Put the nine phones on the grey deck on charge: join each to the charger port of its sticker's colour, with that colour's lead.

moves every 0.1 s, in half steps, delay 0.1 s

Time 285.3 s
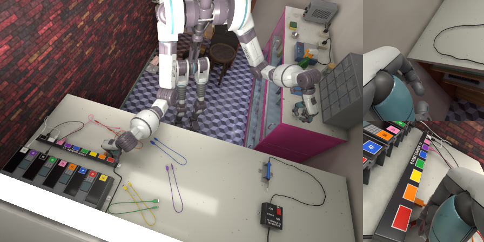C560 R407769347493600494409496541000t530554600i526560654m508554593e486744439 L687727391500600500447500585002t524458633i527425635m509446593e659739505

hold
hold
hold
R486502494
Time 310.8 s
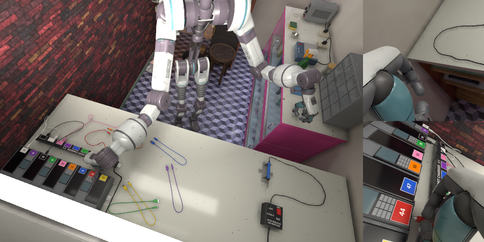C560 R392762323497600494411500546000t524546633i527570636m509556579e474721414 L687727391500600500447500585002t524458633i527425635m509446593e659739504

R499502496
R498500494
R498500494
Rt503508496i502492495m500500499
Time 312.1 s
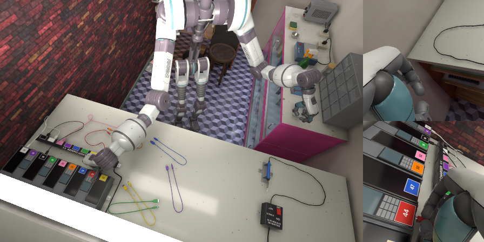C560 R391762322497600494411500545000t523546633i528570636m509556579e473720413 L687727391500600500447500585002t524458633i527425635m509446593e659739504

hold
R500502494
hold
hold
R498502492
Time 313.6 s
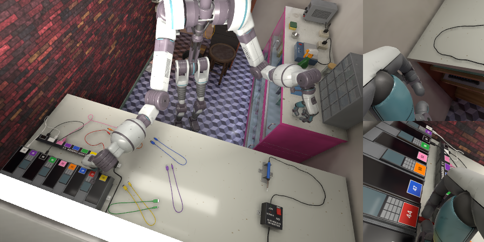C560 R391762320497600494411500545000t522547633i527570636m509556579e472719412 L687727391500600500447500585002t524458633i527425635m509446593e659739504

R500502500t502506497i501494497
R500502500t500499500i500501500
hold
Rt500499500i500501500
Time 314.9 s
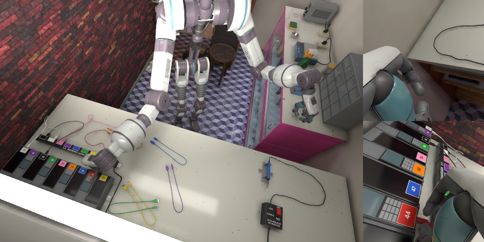C560 R391761321497600494411500545006t524539633i526577635m509554590e473719413 L687727391500600500447500585002t524458633i527425635m509446593e659739504

R494460577500472500500t501498500i500502500
R487470602500456500500
R485478615498442501500t500498500e503600612
R483492622498430501500e487600629
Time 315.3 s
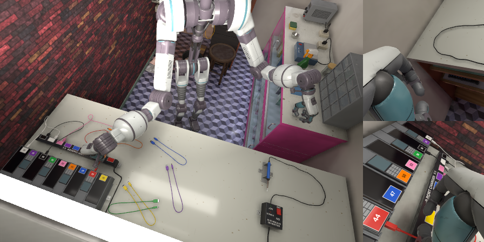C560 R389752339499600493402501522008t524538633i526579635m509554592e477738431 L687727391500600500447500585002t524458633i527425635m509446593e659739504

R484502624500420500500m500500501e478590639
R483520622499416498500e467578644
R484534618498418499500e457564647
R485544607498430499500e456550637
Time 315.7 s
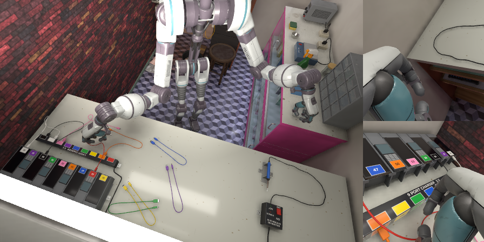C560 R386753362503600492404500472009t524537633i526579635m509554593e473752453 L687727391500600500447500585002t524458633i527425635m509446593e659739504

R485544595499444498500e458534622
R488542577499458496500e446520619
R491540559499470496500e431510624
R494536544499482498500e436502605
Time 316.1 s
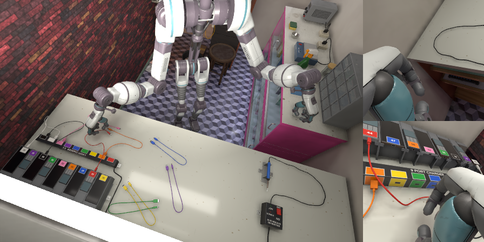C560 R383762382506600493425500434009t524537633i526579635m509554593e463760481 L687727391500600500447500585002t524458633i527425635m509446593e659739504

R497530530499490498500e465500569
R498516515
hold
hold
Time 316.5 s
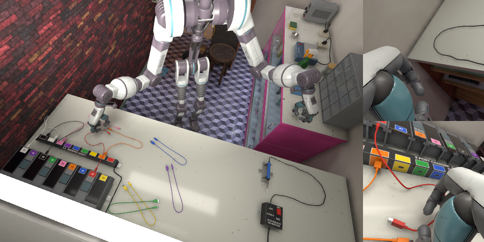C560 R383768389508599493431500427009t524537633i526579635m509554593e455760497 L687727391500600500447500585002t524458633i527425635m509446593e659739505

hold
R498500501t500502500i500499500
Rt500501500
Rt500503499i500497499m500500499
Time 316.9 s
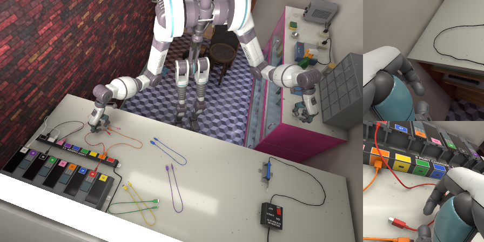C560 R382768389508599493431501428009t524537633i526579635m509554593e455760497 L687727391500600500447500585002t524458633i527425635m509446593e659739505

Rt500501500i500499500m500501500
Rt500503500i500497500
Rt500503499i500497499m500500499
Rt500499500i500499500m499500500
Rt500499500
R502502499t501503499i501496499m500500498
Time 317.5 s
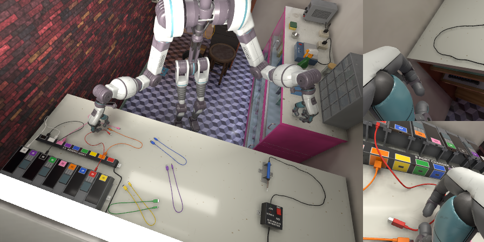C560 R382768389508599493431501428004t524540632i527575635m508554592e455760497 L687727391500600500447500585002t524458633i527425635m509446593e659739505

R512510490506502494500t500500501i500500501m501500500
R523518478514504490500t500502500i500499500
R527522473515506489500t500500501i500502501
R528522475514506490500i500501500
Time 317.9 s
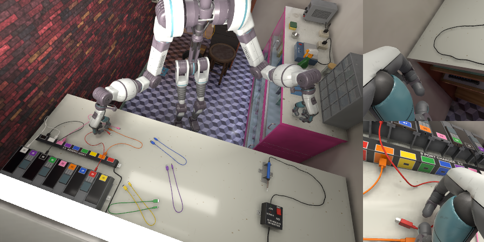C560 R386771386513599499430508429002t524541633i527574635m509554592e455760493 L687727391500600500447500585002t524458633i527425635m509446593e659739505

R517522486
R505522496
R498518501
R496506495499500498500
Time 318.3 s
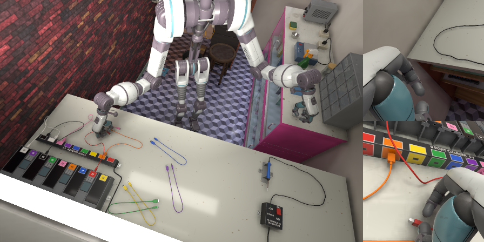C560 R389776384516599504429514431003t524542633i527575635m509555592e456760489 L687727391500600500447500585002t524458633i527425635m509446593e659739504

R493500492
R493502490
R493502492
R493502492
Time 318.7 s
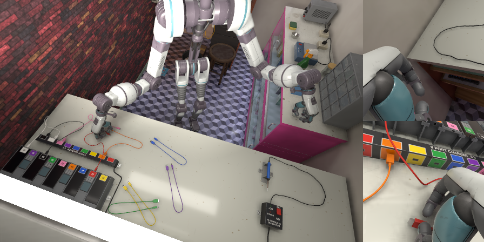C560 R388776382517598504429515431003t524542633i527575635m509555592e455759487 L687727391500600500447500585002t524458633i527425635m509446593e659739505

R494502494
R494504494
R496506495
R497506497
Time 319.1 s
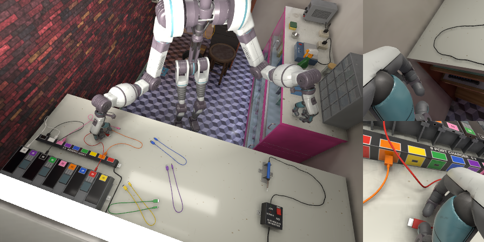C560 R386777381517598503429515431003t524542633i527575635m509555592e454759486 L687727391500600500447500585002t524458633i527425635m509446593e659739505

Rt500499500
R500504500
hold
Rt499499501
hold
hold
hold
Rt500499502
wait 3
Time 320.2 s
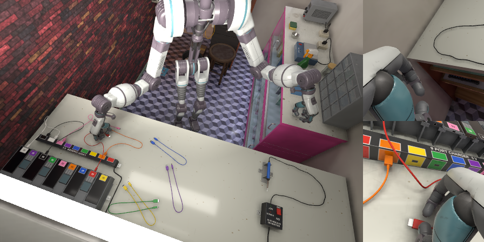C560 R386777381517598503429515431003t524542633i527575635m509555592e454759486 L687727391500600500447500585002t524458633i527425635m509446593e659739505

hold
hold
Rt500498501
hold
hold
Rt500498502
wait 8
Rt500498501
hold
hold
hold
hold
hold
hold
hold
Rt500499501
hold
hold
hold
hold
hold
hold
hold
R503506503500490500500
R504506505501480502500
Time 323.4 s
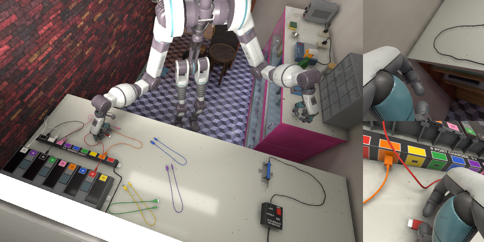C560 R386777381517598503429515431003t524541633i527575635m509555592e454759486 L687727391500600500447500585002t524458633i527425635m509446593e659739505

R504508507497484503500
R505510509489494505500
R506514506484500509500t500498502
R504516505485500511500t500499502i500499500e519510549
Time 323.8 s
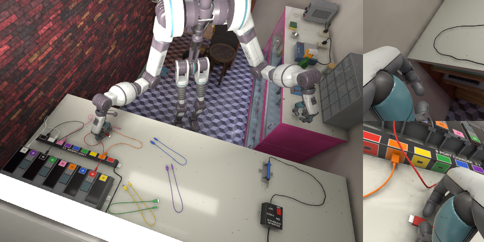C560 R387777382513599500435508424002t524543632i527575635m509555592e453759490 L687727391500600500447500585002t524458633i527425635m509446593e659739505

R503516503490500507500t500502502i500495500e504506541
hold
Rt500501502i500498500
Ri500500499
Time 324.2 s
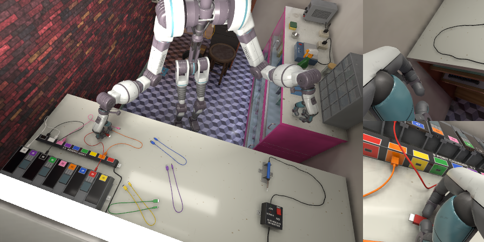C560 R387777382508599494435501424000t524546631i527573636m509555592e455761497 L687727392500600500447500585002t524458633i527425635m509446593e659739505

Rt500500502
Rt500500503
hold
Rt500500503
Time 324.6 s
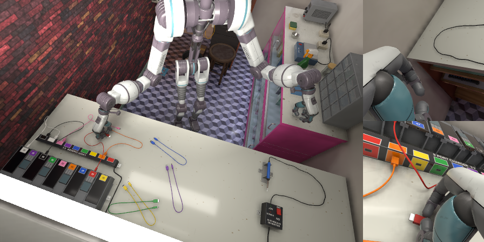C560 R387777382508599494435501424000t524549630i527574636m509555592e455761497 L687727391500600500447500585002t524458633i527425635m509446593e659739504

Rt500500503
hold
Rt500500503
hold
Rt500499503
Rt500499503
Rt500496503
Rt500498501i501495498m499500499
Rt501502499i502491496m500499496
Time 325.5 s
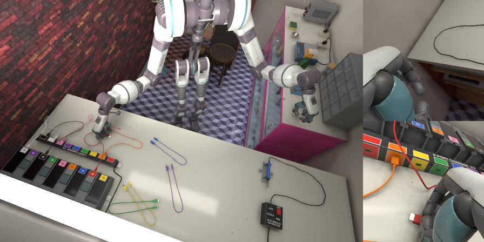C560 R387777382508599494435501424000t525553630i527574635m509555592e455761497 L687727391500600500447500585002t524458633i527425635m509446593e659739504

Rt501506498i502489494
Rm500500496
R502506501i501491496m500500496
R502500501m500500496
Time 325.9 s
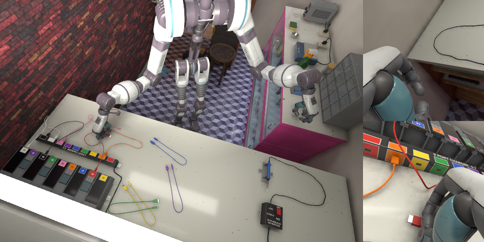C560 R387778382509599494435501424000t525555628i527570634m509554588e455761497 L687727391500600500447500585002t524458633i527425635m509446593e659739504

R500492500t501504499m500500496
R500474500t501506499m500500496
R500458500i502492496m500500496
R501468502t501507498m500500497
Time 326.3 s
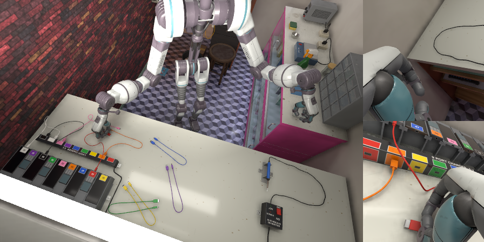C560 R387774382509599494435501424000t525554630i527569634m509554582e454760496 L687727391500600500447500585002t524458633i527425635m509446593e660739504

Ri502491495m500501497
Rt501507497i501490495
Rm500502499
hold
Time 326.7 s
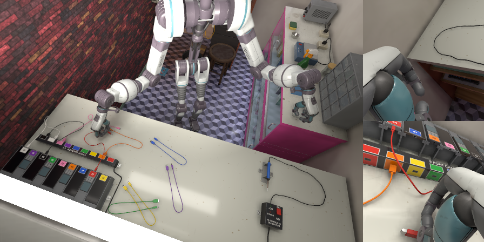C560 R387771382509599494435501424000t525555631i527569635m509555579e453760496 L687727391500600500447500585002t524458633i527425635m509446593e660739504

R500500500
Rt501504498i502493496m500500498
Rt500500499i501497497m500499501
Rt499491501i500503499m500499507
Rt499486502i499508501m500499513
hold
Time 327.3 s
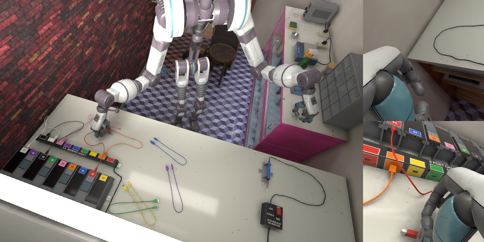C560 R387771382509599494435501424000t524550631i528570634m509555583e453760495 L687727391500600500447500585002t524458633i527425635m509446593e659739504

Rm500500507
R502502501t500498501
R513508509504492499500i499500500
R521516514509486495500i500499500
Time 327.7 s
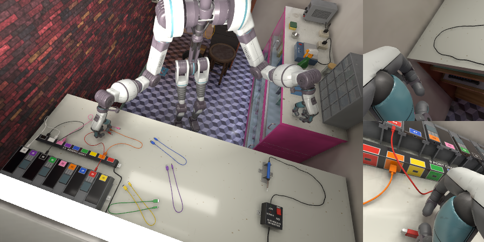C560 R388772383509599495437502423005t524540633i527577636m509555592e453760496 L687727391500600500447500585002t524458633i527425635m509446593e659739504

R516524512507488496500t500501500
R507526504503494497500
R502518501i500499500
hold
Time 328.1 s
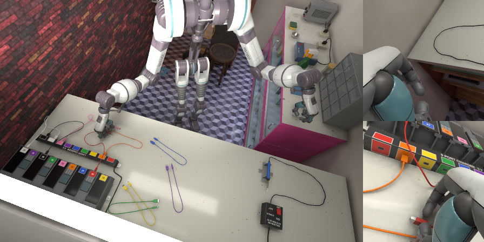C560 R391776384512599499441506419003t524541633i527576636m509555592e452760498 L687727391500600500447500585002t524458633i527425635m509446593e659739504

hold
R500500500t500503500i500496500
Rt500504500i500495500
Rt500504500i500495500
Rt501504500i501495500
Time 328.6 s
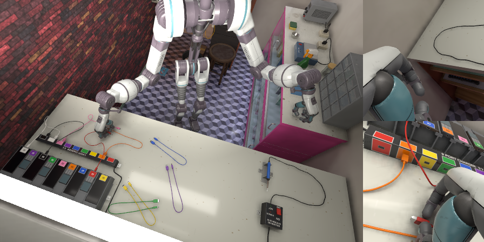C560 R391776384512599499441506419000t524543633i527572636m509555592e452760498 L687727391500600500447500585002t524458633i527425635m509446593e659739504

Rt500499500i500499500
Rt501501499i501497498m500500499
Rt501505497i501495496m500499496
Rt501508496i501493496
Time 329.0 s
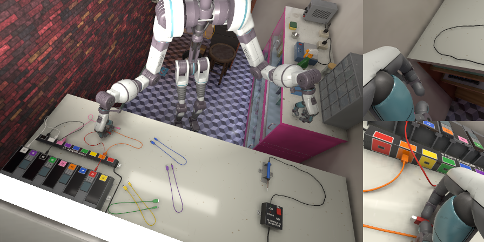C560 R391776384512599499441506419000t524544633i527569636m509555592e452760498 L687727391500600500447500585002t524458633i527425635m509446593e659739504

R500498500m500500496
R500494500t501508497i502493497m500500496
R500486500m500500496
R500474500i501492496m500500496
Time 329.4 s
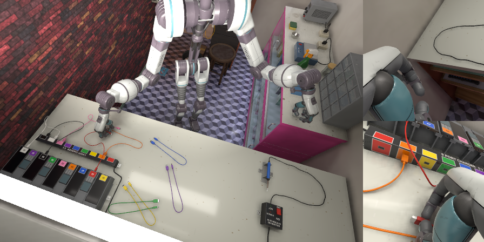C560 R391776384512599499441506419000t524545633i528569635m509554587e452760498 L687727391500600500447500585002t524458633i527425635m509446593e659739504

R500474500m500500496
R500486500
Rm500500497
hold
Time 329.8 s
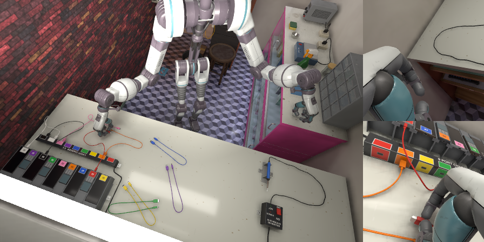C560 R391771384511599499441506419000t524546633i527569636m509554582e451759497 L687727391500600500447500585002t524458633i527425635m509446593e659739504

Rm500501498
R505498494500502500500
R519492480500512500500
R534484460500528500500
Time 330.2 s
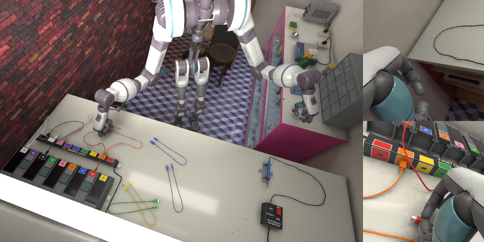C560 R391771384512599499440506420000t524546633i527569636m509555579e451759497 L687727391500600500447500585002t524458633i527425635m509446593e659739504

R549478443500548500500e539504444
R557478434501564502500e516496449
R557486434499572502500e521494439
R555496435499574502500e528490427
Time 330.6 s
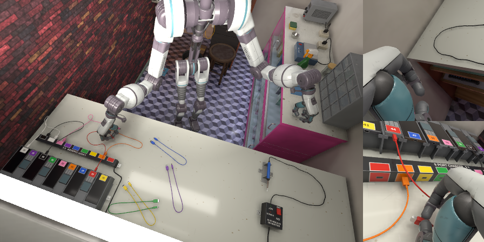C560 R402767371510599494414506449000t524546633i527569636m509555579e457760486 L687727391500600500447500585002t524458633i527425635m509446593e659739504

R557510434501574502500e550488410
R555518435501568502500e568484402
R551530441501554502500e569484418
R540536454501538502500e551486442
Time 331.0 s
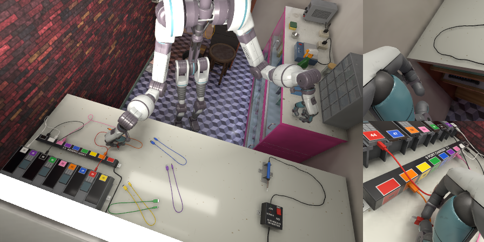C560 R414769357506599490400505497000t524546633i527569636m509555579e468757468 L687727391500600500447500585002t524458633i527425635m509446593e659739505

R522536475501520502500
R506530492t501505498i501494497
R500516500t500501499i500499499
Rt500499500i500501500
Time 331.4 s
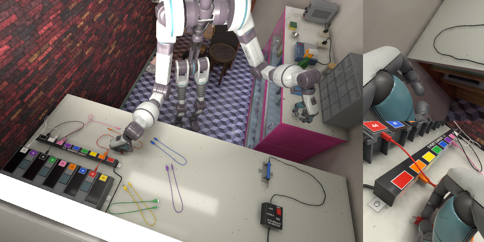C560 R418776353503599490401504511000t524546633i527569636m509555579e475756461 L687727391500600500447500585002t524458633i527425635m509446593e659739504

hold
Rt500499500i500501500
Rt500499500i500501500
Rt500496500i499504500
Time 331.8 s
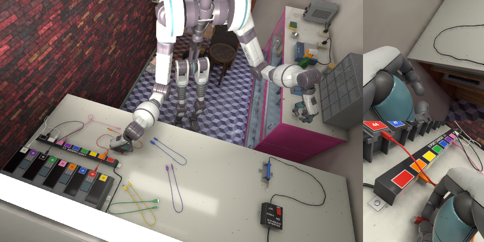C560 R418776353503599489401504510000t524544633i527570636m509555579e475756461 L687727391500600500447500585002t524458633i527425635m509446593e659739504

Rt501492500i499509499m500499505
Rt500493500m500500507
Rt500497500i499504500m500500507
Rm500500507
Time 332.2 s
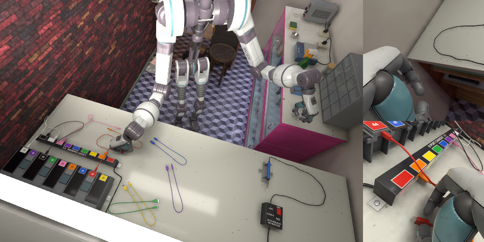C560 R418776353503599489401504510009t524537633i526579635m509555585e475756461 L687727391500600500447500585002t524458633i527425635m509446593e659739504

Rm500500506
R499494502
R499476509m500500503
R500462519
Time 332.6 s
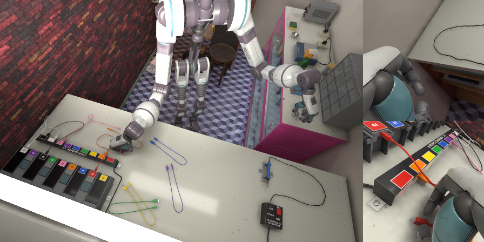C560 R418775353503599490401504510009t524537633i526579636m509555592e475756461 L687727391500600500447500585002t524458633i527425635m509446593e659739504

R501466525
R502478527
R500490515
hold
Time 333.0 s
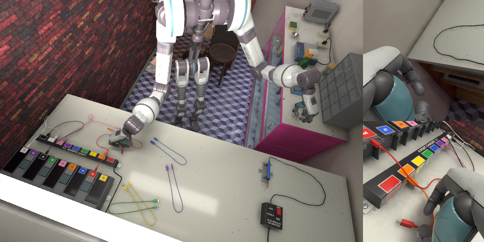C560 R418769358503599489401504510009t524537633i526579636m509554593e475757463 L687727391500600500447500585002t524458633i527425635m509446593e659739504

hold
R500500500
Rt500502500i500497500
Rt500501500i500499499
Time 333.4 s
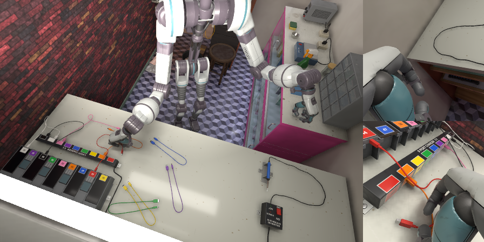C560 R418769358503599489401504510008t524538633i526579636m509554593e475757463 L687727391500600500447500585002t524458633i527425635m509446593e659739504

Rt501504499i501496498m500500498
Rt500501500i500498500m499500500
Ri500499500
Rt501504499i501496499m500500498
R499502496499500498500t500501501i500500501m500500501
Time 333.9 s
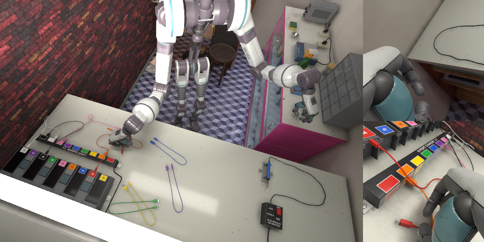C560 R418769358503599489401504510004t524540633i527575635m508554593e475757463 L687727391500600500447500585002t524458633i527425635m509446593e659739504

R498510486500496494500t500501500i500498500m501500500
R495516478500494487500t499499501i499502501m500500501
R493520477502494485500
R494520481500496487500
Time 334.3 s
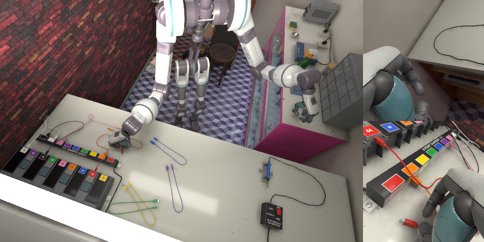C560 R418771356508599490401509508002t524542633i527574635m509554592e475756461 L687727391500600500447500585002t524458633i527425635m509446593e659739504

R497522490
R497520497
R496512501
R494502500
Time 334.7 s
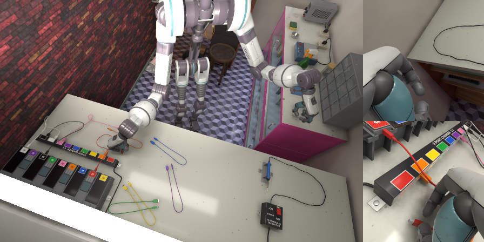C560 R417775353514599491401515506003t524541633i526575635m509554592e474755459 L687727391500600500447500585002t524458633i527425635m509446593e659739504

R489500499500498500500
R487502500
R487502500
R489502499
